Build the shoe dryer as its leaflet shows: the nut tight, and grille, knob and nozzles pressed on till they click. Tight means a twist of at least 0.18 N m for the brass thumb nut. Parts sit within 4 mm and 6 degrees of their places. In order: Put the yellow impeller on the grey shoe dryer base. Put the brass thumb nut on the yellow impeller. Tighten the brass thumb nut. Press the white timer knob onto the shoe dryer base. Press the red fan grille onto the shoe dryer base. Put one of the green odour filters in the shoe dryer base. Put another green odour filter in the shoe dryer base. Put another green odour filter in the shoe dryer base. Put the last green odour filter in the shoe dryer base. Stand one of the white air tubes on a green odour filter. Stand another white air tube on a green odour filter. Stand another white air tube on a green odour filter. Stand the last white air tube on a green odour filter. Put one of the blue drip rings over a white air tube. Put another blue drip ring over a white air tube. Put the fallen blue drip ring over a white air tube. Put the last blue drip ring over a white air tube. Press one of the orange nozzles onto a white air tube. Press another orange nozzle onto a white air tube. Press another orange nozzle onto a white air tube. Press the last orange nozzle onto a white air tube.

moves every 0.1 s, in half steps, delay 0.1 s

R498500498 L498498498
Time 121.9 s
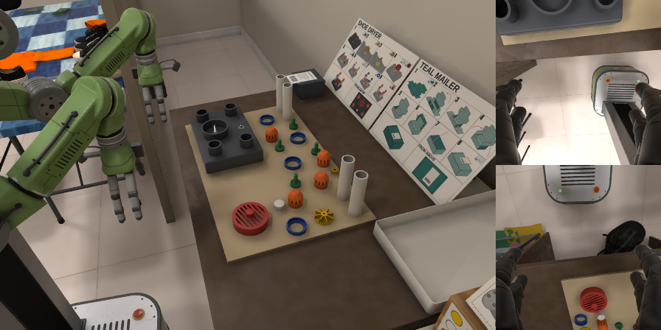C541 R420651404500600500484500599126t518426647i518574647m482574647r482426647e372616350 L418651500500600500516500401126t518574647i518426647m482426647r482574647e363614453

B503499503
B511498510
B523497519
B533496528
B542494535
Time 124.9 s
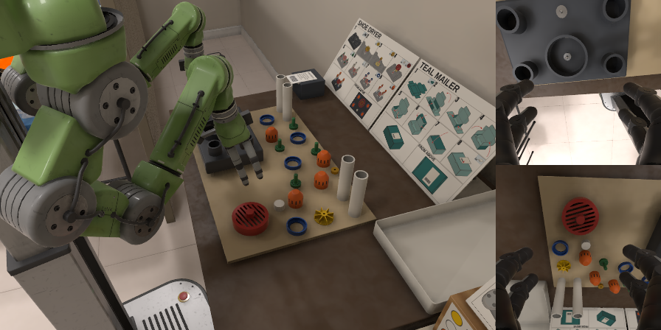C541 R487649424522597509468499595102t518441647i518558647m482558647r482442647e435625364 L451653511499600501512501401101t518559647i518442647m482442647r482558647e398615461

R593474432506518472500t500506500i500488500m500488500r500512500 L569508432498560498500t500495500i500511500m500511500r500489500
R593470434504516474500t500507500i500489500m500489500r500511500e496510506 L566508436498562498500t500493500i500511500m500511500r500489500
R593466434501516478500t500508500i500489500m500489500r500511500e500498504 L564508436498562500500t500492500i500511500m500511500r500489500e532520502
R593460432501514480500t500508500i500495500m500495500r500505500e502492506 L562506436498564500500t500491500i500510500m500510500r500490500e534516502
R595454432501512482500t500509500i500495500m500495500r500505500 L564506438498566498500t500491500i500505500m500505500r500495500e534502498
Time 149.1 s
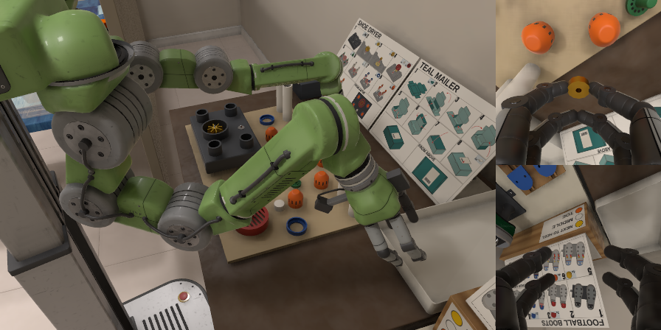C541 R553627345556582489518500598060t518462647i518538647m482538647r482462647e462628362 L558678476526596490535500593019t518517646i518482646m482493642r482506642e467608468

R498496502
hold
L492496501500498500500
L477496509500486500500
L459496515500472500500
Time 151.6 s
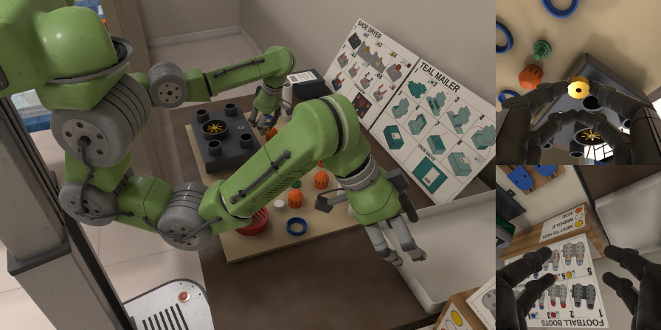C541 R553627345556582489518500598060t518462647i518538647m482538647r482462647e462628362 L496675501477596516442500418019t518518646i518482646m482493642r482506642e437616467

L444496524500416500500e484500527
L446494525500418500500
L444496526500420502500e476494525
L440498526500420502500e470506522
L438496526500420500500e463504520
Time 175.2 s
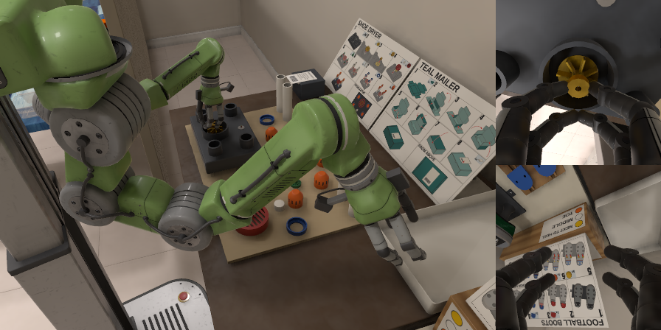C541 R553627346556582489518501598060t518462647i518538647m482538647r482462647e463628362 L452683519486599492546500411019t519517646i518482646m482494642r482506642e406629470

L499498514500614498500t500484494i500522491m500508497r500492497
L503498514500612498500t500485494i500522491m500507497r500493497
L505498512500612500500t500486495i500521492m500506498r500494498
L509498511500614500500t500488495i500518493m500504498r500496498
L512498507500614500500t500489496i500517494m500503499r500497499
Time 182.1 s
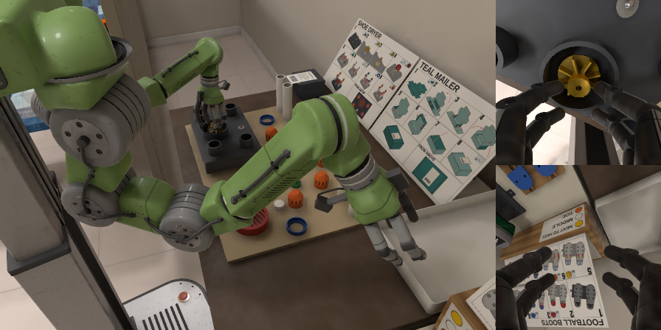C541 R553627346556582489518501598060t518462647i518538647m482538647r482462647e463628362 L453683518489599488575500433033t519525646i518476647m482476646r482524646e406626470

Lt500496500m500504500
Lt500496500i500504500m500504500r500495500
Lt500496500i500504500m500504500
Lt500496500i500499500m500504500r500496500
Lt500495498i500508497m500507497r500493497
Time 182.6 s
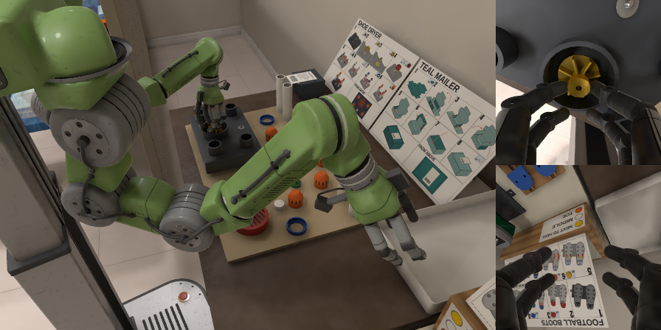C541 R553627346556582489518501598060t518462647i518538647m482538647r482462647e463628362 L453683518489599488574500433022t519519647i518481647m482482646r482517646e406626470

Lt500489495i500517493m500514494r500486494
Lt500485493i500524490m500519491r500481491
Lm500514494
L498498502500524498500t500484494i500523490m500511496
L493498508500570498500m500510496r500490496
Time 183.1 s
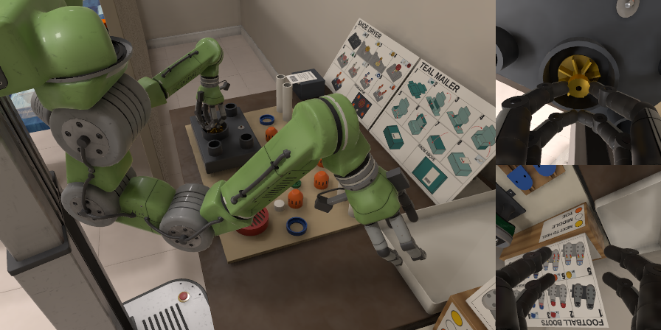C541 R553627346556582489518501598060t518462647i518538647m482538647r482462647e463628362 L453683518489599488573500432019t519518646i518483646m482494642r482506642e406626470

L493498512500602500500
L495498514500612500500
L499498514500612500500
L501498514500612500500
L503498512500610500500
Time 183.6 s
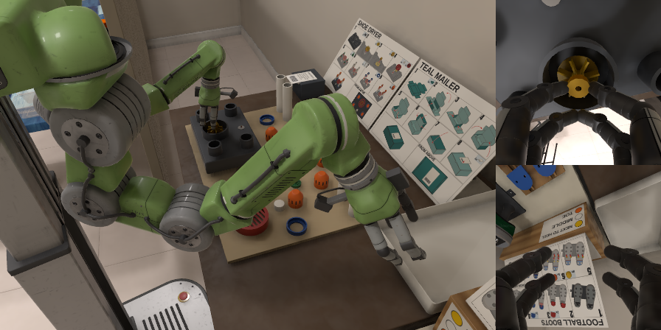C541 R553627346556582489518501598060t518462647i518538647m482538647r482462647e463628362 L451683522484599502486500401019t519517646i518483646m482494642r482506642e406632469

L507498511500610498500
L509498509500612498500
L512498505500612500500
L514498503500612500500
L514498499500612500500
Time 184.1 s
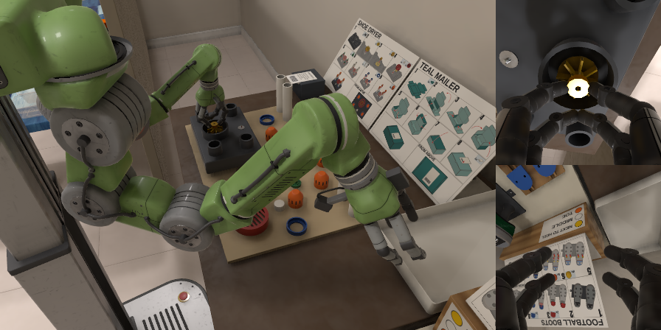C541 R553627346556582489518501598060t518462647i518538647m482538647r482462647e463628362 L454683526494599515407499463019t519517646i518482646m482494642r482506642e404641466

L514498495500612500500
L512498493498612500500t500486495i500522491m500509496r500491496
L511498489498612500500
L509498487498612498500
L507498484498612498500t500487495i500521492m500507497r500492497
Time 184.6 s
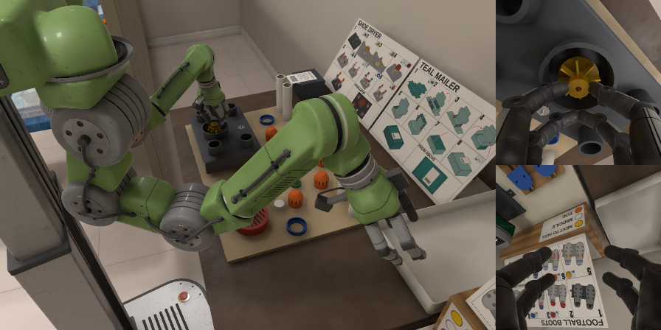C541 R553627346556582489518501598060t518462647i518538647m482538647r482462647e463628362 L459683525509599512423499563019t518517647i518483646m482494642r482506642e402646465

L503500484500612500500t500488495i500518493m500506498r500494498
L501500482500612500500t500489495i500517494m500504498r500496498
L497498482500610500500t500490496i500515495m500503499r500497499
L495500484498612500500t500490496i500513495m500502499r500498499
L491500485498612502500t500488495i500514494m500503498r500497498
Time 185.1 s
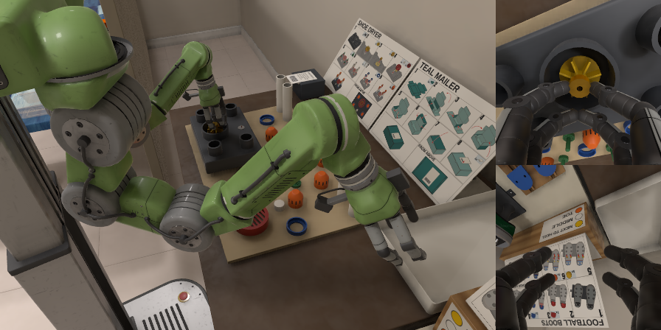C541 R553627345556582489518501598060t518462647i518538647m482538647r482462647e463628362 L460683520516599498517499598019t518519647i518484646m482493643r482506643e402647467

L489500487500612500500m500504498r500496498
L487500489500610500500t500487495i500515494m500505498r500495498
L485498491500610500500t500485494i500520492m500508496r500492496
L482498493500612500500t500484494i500522491m500510495r500490495
L486498497500586500500t500484493i500522490m500510495r500490495
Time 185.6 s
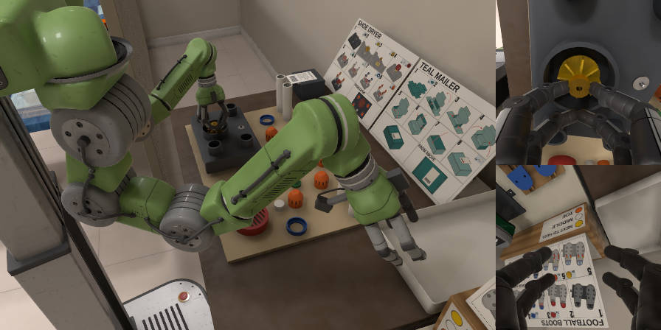C541 R553627346556582489518501598060t518462647i518538647m482538647r482462647e463628362 L457683517506599486594499533019t518518646i518483646m482494642r482506643e405645470

L492498499500540500500
Li499521491
L498498500500500500500
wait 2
Lt500491497i500511496m500505498r500495498
Lt500500501i500501500m500501500r500499500
Lt500501500i500499500m500499500r500501500
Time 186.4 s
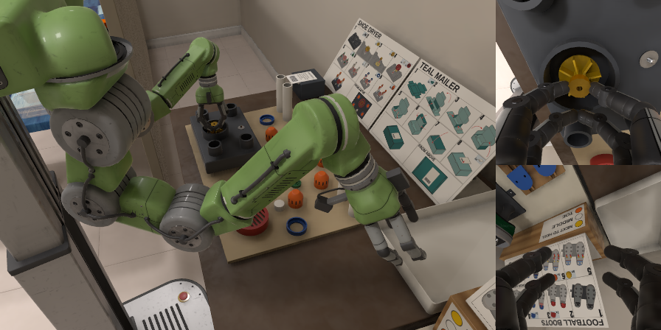C541 R553627346556582489518501598060t518462647i518538647m482538647r482462647e463628362 L456683517501599484600500505020t518519647i518483646m482494643r482506643e406642471

Lt500501500i500499500m500498500r500502500
Lt500502499i500498500m500498500r500502500
Li500498500m500497500r500503500
Lt500506500i500495500m500489502r500511502
Lt500504500i500495500m500487503r500513503
Lt500502500m500489503r500512503
Lt500499500m500493502
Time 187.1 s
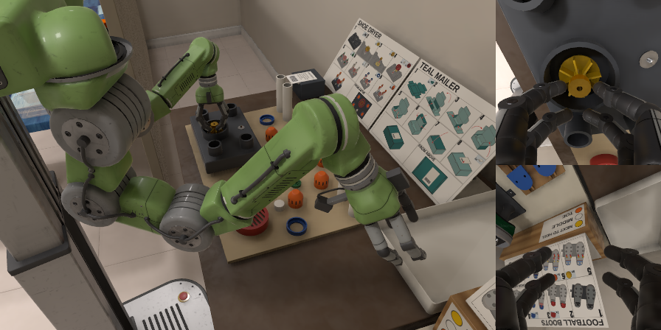C541 R553627346556582489518501598060t518462647i518538647m482538647r482462647e463628362 L456683517501599484600500505032t518525647i518478647m482483645r482516645e406642471

L502500500500474500500m500496501r500504501
L508500501500430500500
L512498503500398500500r500502500
L512498507500388500500m500499500
L507500511500388500500
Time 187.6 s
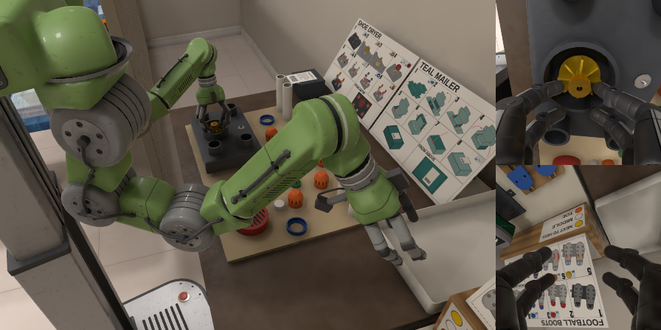C541 R553627346556582489518501598060t518462647i518538647m482538647r482462647e463628362 L458683517508599486587500549032t518524647i518476647m482476646r482524647e404642470

L505500512500388500500
L505498514502388500500
L501498514502388500500
L497498514500388498500
L495500512500388498500
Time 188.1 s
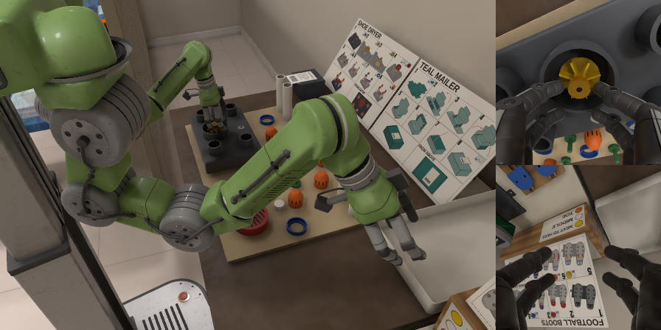C541 R553627346556582489518501598060t518462647i518538647m482538647r482462647e463628362 L460683521515599501498500600033t518524647i518476647m482476646r482525646e401641466

L491500511500388500500
L489500511500388500500
L487498509500388500500
L486498507500388500500
L484500503500388500500
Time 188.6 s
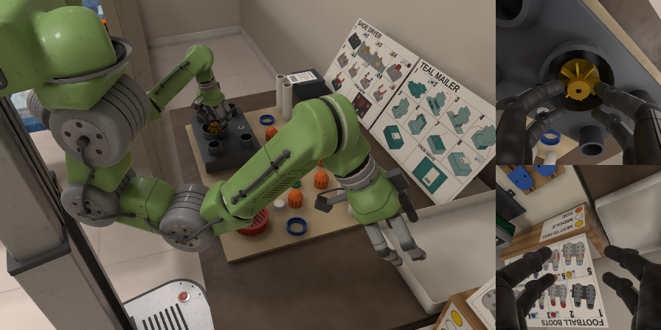C541 R553627345556582489518501598060t518462647i518538647m482538647r482462647e463628362 L458683525507599514412500547033t518524647i518476647m482476646r482525646e400638463

L482500499500386500500
L484498497500386500500
L484498493500388500500
L487498491500388500500
L489498489500388500500e515482515
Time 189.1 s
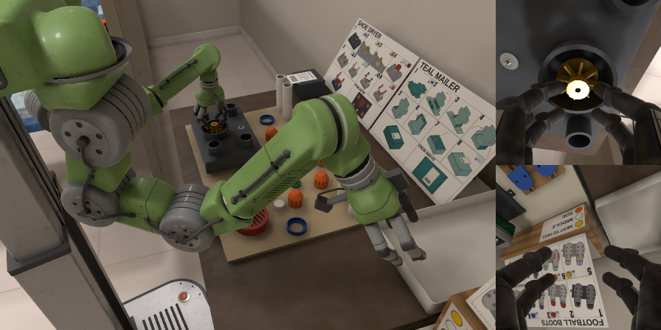C541 R553627346556582489518501598060t518462647i518538647m482538647r482462647e463628362 L453683525491599513417500445033t518524647i518476647m482476646r482525646e402631465

Re498496502 L491498487500386500500e515496515
L493500486500386500500e513498515
L497500490500412500500
L496500494500458502500
L498498498500490500500
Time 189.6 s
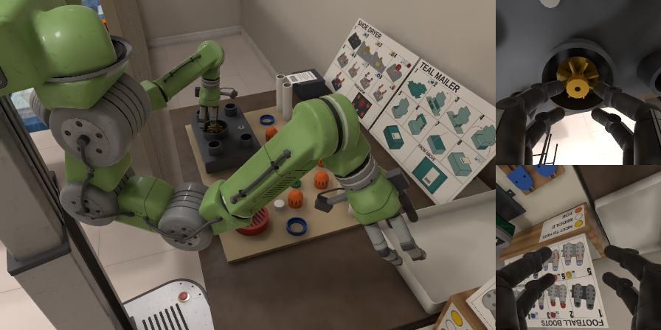C541 R553627346556582489518501598060t518462647i518538647m482538647r482462647e463628362 L451683521484599499502500400033t518524647i518476647m482476646r482525646e405628468

R498498498
hold
Lt500495500i500505500m500505500r500495500
Lm500510500r500490500
Lt500495500i500505500m500505500r500495500
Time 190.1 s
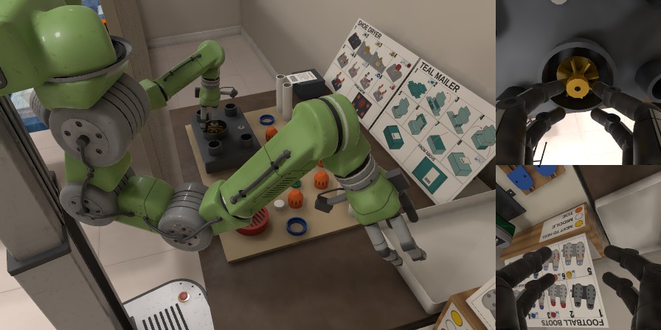C541 R553627345556582489518501598060t518462647i518538647m482538647r482462647e463628362 L451683521484599499506500400028t518522647i518478647m482478647r482522646e406627468

Lt500495500i500505500m500505500r500495500
Lt500499500i500502500m500501500r500499500
Lt500487494i500521491m500520491r500480491
Lt500474486i500538478m500536479r500464479
Lt500469482i500545470m500539473r500461473
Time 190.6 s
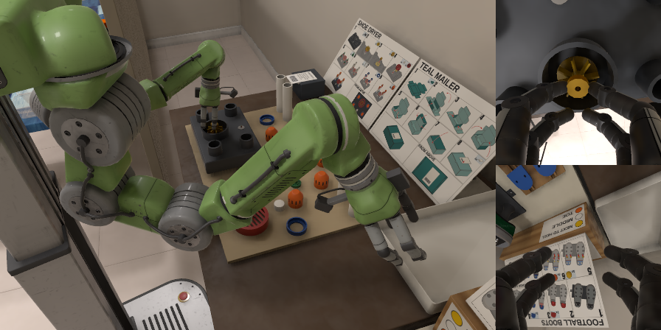C541 R553627345556582489518501598060t518462647i518538647m482538647r482462647e463628362 L451683521484599499506500400019t518516646i518482646m482493642r482507642e406627468

L500498502500524500500t500471483i500543472m500530479r500471479
L499496508500570500500t500470483i500543473m500530480r500470480
L503496512500602498500t500471485m500529481r500471481
Re500498500 L505498512500610498500i500543474e493540489
L507496511500610500500
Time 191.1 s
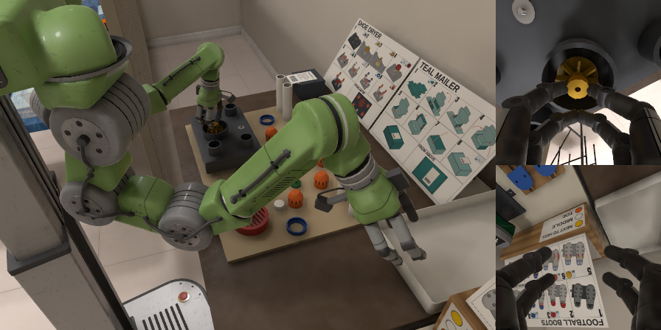C541 R553627346556582489518501598060t518462647i518538647m482538647r482462647e463628362 L452684523486599507453500412017t518516645i518482646m482495642r482505642e405631467

L511496509500612500500t501473485i500541476m500528482r500473482
L514498507500612500500t501474486i500540476m500526483r500474483
L514498503500612500500t500475487i500538478m500525484r500476485
L514498497500610500500t500476488i500537480m500524486r500477486
L514498495500610500500t500477488i500536480m500523486
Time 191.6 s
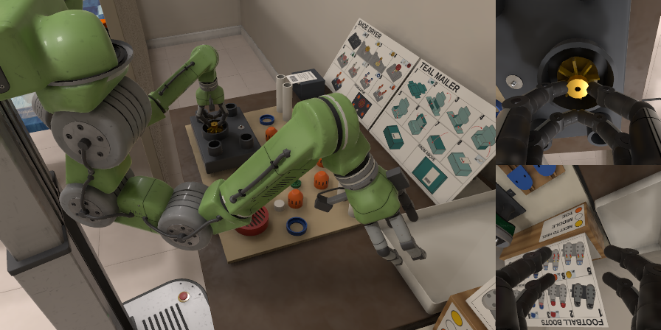C541 R553627346556582489518501598060t518462647i518538647m482538647r482462647e462628362 L455683526499599516400499498017t518516646i518482646m482495642r482505642e402640465

L513498491498612500500t500477489i500535481m500522487r500478487
L511498489498612500500i500534482r500479488
L509498487498610500500t500478489m500521487
L505498484500610500500m500521488
L503498482500612500500i500533483m500520488r500480488
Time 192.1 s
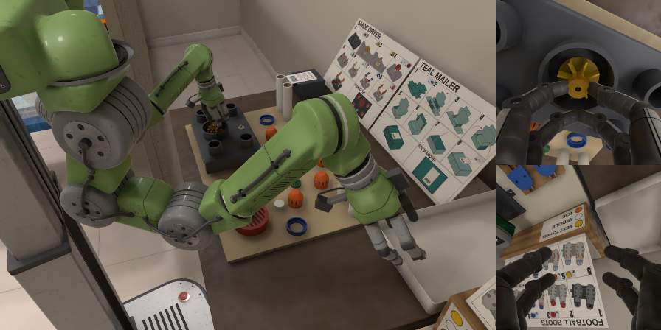C541 R553627346556582489518501598060t518462647i518538647m482538647r482462647e462628362 L460683524513599509449499586018t518516646i518482646m482495642r482505642e401644465

L499498482498612500500
L495498482498612500500
L493498484498610500500
L493498488500586500500
L492498493500542500500m500521488r500479488
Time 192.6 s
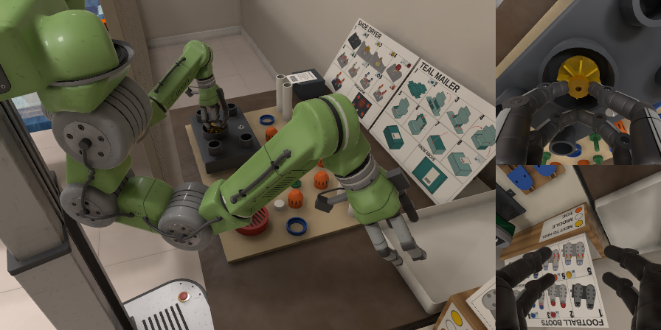C541 R553627346556582489518501598060t518462647i518538647m482538647r482462647e462628362 L460683519514599493547499588018t519517646i518483646m482495642r482505642e402645468

hold
L496498498
hold
L494498496500524502500t499468482i500544471m500532477r500469478
L491498491500564502500t499466480i501546468m500534474r500466475e507486509
L489498491500568500500t499466479i501546467r500466474e506482506
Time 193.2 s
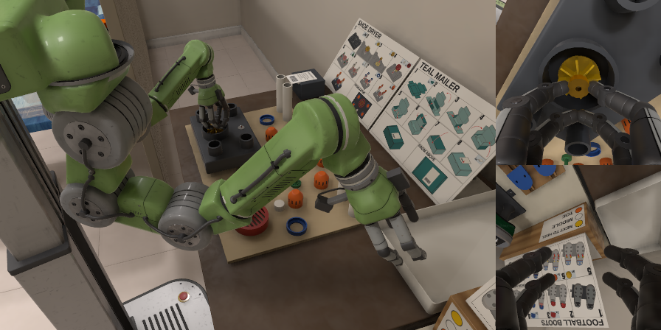C541 R553627346556582489518501598060t518462647i518538647m482538647r482462647e462628362 L460683519513599491561499579018t519517646i518483646m482495642r482505642e403644469

Re498500500 L492498495500538500500i501546467e504486504
hold
hold
L494498498500520500500
L490498495500536500500t498466480i501547467
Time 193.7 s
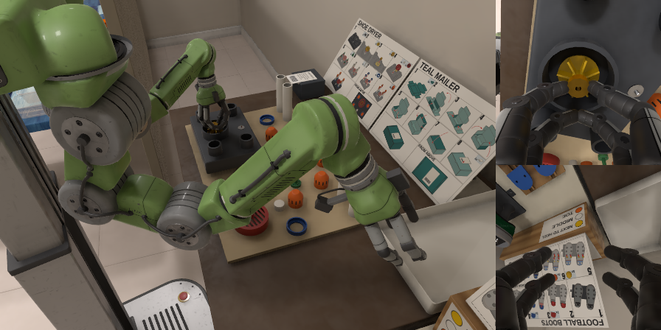C541 R553627345556582489518501598060t518462647i518538647m482538647r482462647e462627362 L459683517509599487583499556018t520516646i518483646m482496642r482505642e404642469

L492498497500528502500i501547467
Li502547467
Li502546467
Li502545468
Lt501474486i501536478m500527482r500473482
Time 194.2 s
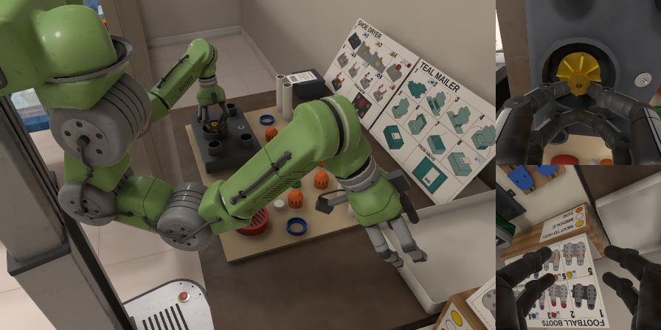C541 R553627345556582489518500598060t518462647i518538647m482538647r482462647e462627362 L458684516507599485592500540015t518515645i518484646m482496642r482505642e404642470

Lt500491496i501514495m500510495r500490495
Lt500501500i500500501m500500501r500500501
Lt500501500i500499500m500499500r500501500
Lt500501499i500499499m500499499r500501499
Lt500501499i500499499m500499499r500501499
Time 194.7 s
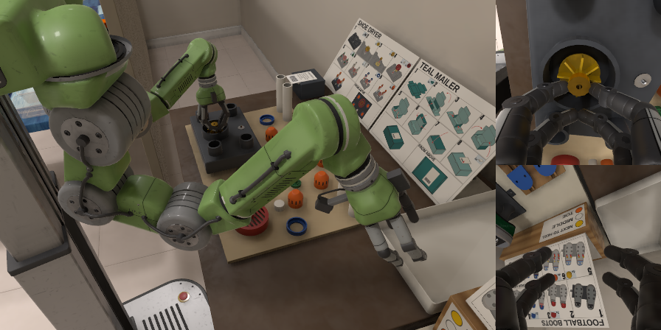C541 R553627345556582489518500598060t518462647i518538647m482538647r482462647e462627362 L458683517506599486592500540021t517519646i518481647m482493643r482507643e405641470

Lt501504500i500496500m500493501r500507501
Lt501509501i500492500m500485503r500514503
Lt501509501m500485503r500515503
Lt500504501i500496500m500488503r500511503
Lt500499500i500499500r500507501
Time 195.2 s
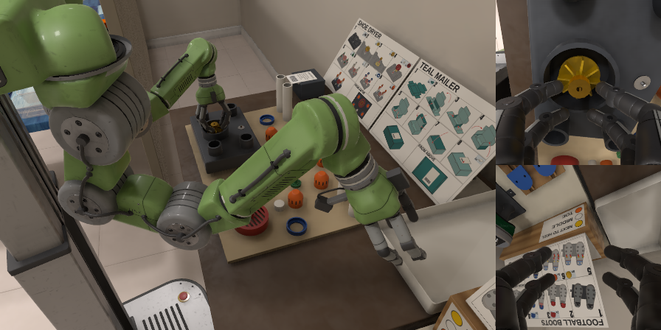C541 R553627346556582489518501598060t518462647i518538647m482538647r482462647e462627362 L457683517506599486591500541038t518528646i518474647m482479645r482521645e405641470

hold
Lm500498500r500502500
hold
hold
L498474498500498498500t500502500i500498500m500498500r500503501
L503450490500494500500m500498500
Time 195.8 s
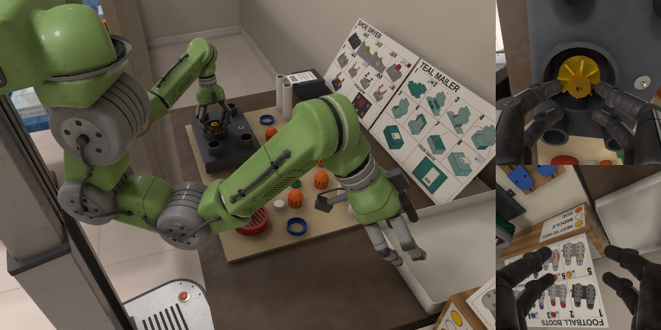C541 R553627345556582489518501598060t518462647i518538647m482538647r482462647e462627362 L458683517506599486591500541037t518526646i518473647m482474647r482526646e405641470

L523450461502480502500i500499500r500502500
L543462429504468502500
L552484413504458502500
L556506409502452502500
L556520411502450502500
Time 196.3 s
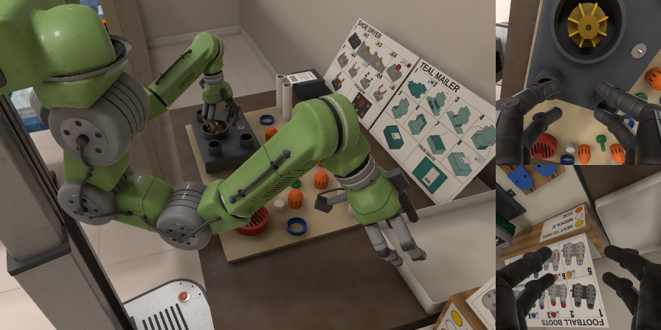C541 R553627345556582489518501598060t518462647i518538647m482538647r482462647e462627362 L467674502508599491577500564040t518528646i518472647m482472647r482528646e404636464

L554524415502448502500
L550522417502446502500
L550522417502444504500
L552522417502444504500
L552522417500444504500
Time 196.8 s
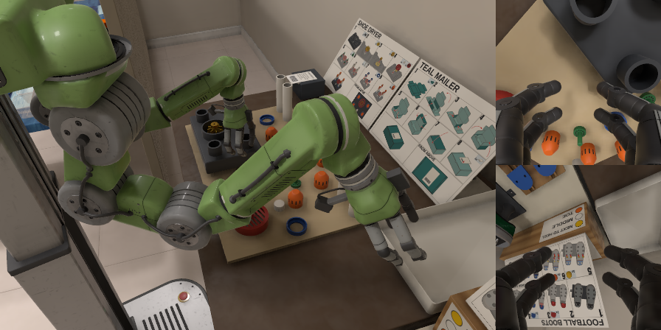C541 R553627345556582489518501598060t518462647i518538647m482538647r482462647e462627362 L482680478507600498535499594040t518528646i518472647m482472647r482528646e406636459

L552522417500444504500
L552522417500446504500
L552522415500448502500
L554526415498450502500
L554532417498456502500
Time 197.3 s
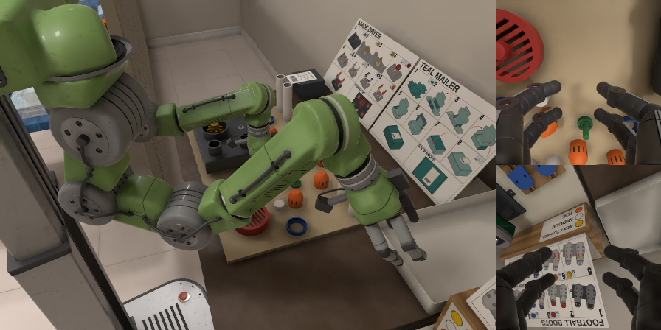C541 R553627345556582489518501598060t518462647i518538647m482538647r482462647e462627362 L497687455502600502484499599040t518528646i518472647m482472647r482528646e418633455

L547538425498462502500
L531538448498474500500
L516534473498484500500
L505520490
hold
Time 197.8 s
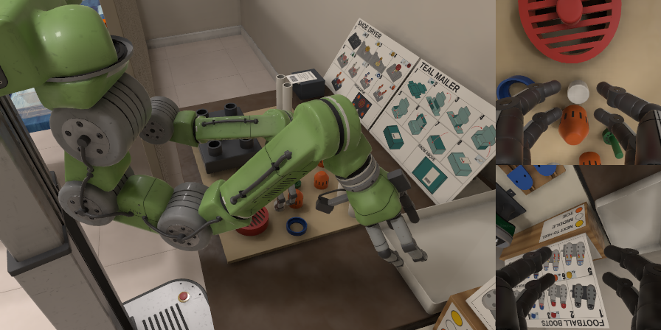C541 R553627345556582489518501598060t518462647i518538647m482538647r482462647e462627362 L507697440499600501459498591040t518528646i518472647m482472647r482528646e430631449

L498500502498500498500
hold
L498502502t500498500i500503500m500503500r500498500
L500512502t500492500i500508500m500509500r500492500
L500522502t500488500i500512500m500512500r500488500
